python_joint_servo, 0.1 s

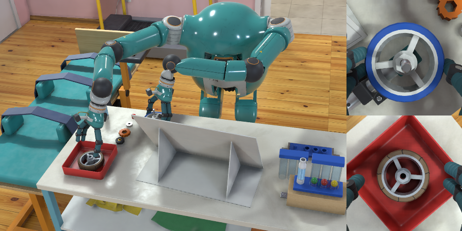R joints 104 66 -68 60 -110 82 -30, 704 -436 86, 31 -29 -91, -67 -75 1, 103, tips 0 -61 145, 12 58 147, -12 60 147. L joints 115 11 -66 76 -112 80 -48, 501 -227 74, 30 -29 -91, -72 -70 -1, 92, tips 0 56 146, 12 -53 146, -12 -53 146. Torso joints 395. Base. Camera 1863 209 1128, -78 -21 -59, -20 98 -8
right.servo_j([1.807, 1.155, -1.193, 1.054, -1.918, 1.423, -0.516])
right.gripper.move(0.103)
right.move_thumb(0.000, -0.061, 0.145)
right.move_index(0.012, 0.058, 0.147)
right.move_middle(-0.012, 0.060, 0.147)
left.servo_j([2.007, 0.197, -1.151, 1.319, -1.948, 1.396, -0.832])
left.gripper.move(0.092)
left.move_thumb(0.000, 0.056, 0.146)
left.move_index(0.012, -0.053, 0.146)
left.move_middle(-0.012, -0.053, 0.146)
torso.move(0.395)
base.move(0.000, 0.000, 0.000)

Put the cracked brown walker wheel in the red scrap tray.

right.servo_j([1.807, 1.155, -1.193, 1.058, -1.918, 1.424, -0.513])
right.gripper.move(0.098)
right.move_thumb(0.000, -0.057, 0.145)
right.move_index(0.012, 0.055, 0.146)
right.move_middle(-0.012, 0.056, 0.147)
left.servo_j([2.005, 0.195, -1.153, 1.315, -1.947, 1.395, -0.834])
left.gripper.move(0.077)
left.move_thumb(0.000, 0.041, 0.147)
left.move_index(0.012, -0.041, 0.147)
left.move_middle(-0.012, -0.044, 0.147)
